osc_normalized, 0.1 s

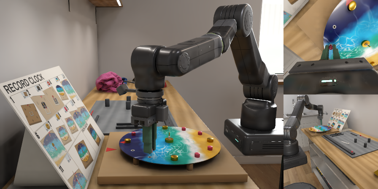R 570 481 76, 0 0 -100, -50 -87 0, 13. Base. Camera 607 1142 344, -2 -98 -19, -100 3 0

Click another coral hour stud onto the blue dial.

[-0.001, 0.003, -0.022, 0.000, 0.000, 0.000, 0.95, 0.000, 0.000, 0.000]
